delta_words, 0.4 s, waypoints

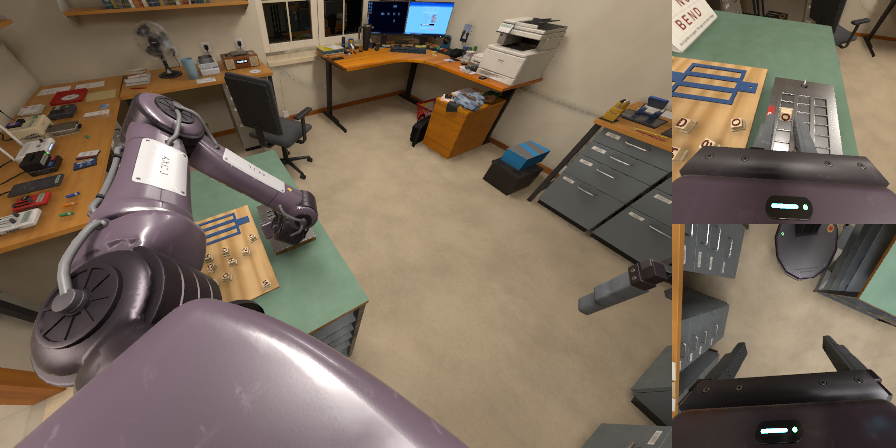R 369 281 69, 0 100 0, -82 0 58, 110. L -209 573 498, -43 59 69, 85 0 53, 26. Base. Head 35 50. Camera 661, 0 77 64, 100 0 0

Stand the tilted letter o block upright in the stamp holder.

R right 1 away 1 L left 8 down 31 away 18 tipaway 5 cw 5 tipleft 2 B500500500 E500500
